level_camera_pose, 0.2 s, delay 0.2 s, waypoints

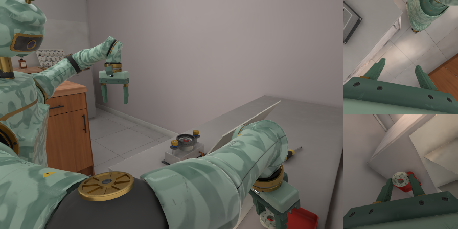R 226 357 363, 34 93 16, -44 0 90, 43. L -232 234 858, 1 100 -1, -99 1 15, 80. Base. Camera 447, 1 32 95, 100 -2 0
R557589341534593516456500590043 L442559464501600499401501515080 B500500500

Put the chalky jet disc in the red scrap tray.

R569593352536592517457501590037 L442559465500600499401500516080
